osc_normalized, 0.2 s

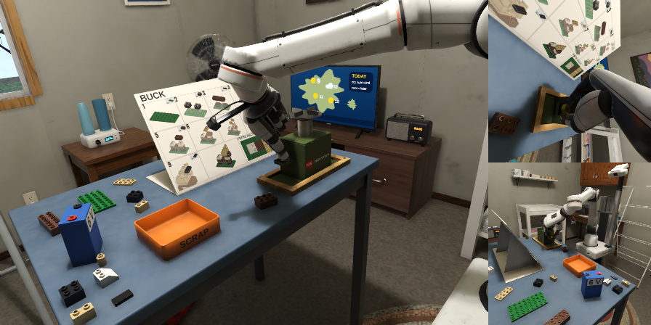R 602 90 98, -25 -44 -86, 88 -48 -1, 9, tips 23 44 176, 22 88 178, 9 62 98, -14 57 87, -30 56 78. Base. Camera 57 679 398, 71 -60 -37, -67 -74 -9

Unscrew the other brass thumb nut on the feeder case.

[-0.008, 0.004, 0.000, 0.002, -0.002, 0.496, 1.00, -0.006, 0.000, 0.003, 0.000, 0.000, 0.000, 0.001, 0.001, -0.016, 0.001, 0.006, -0.016, -0.004, 0.006, -0.017, 0.000, 0.000, 0.000]
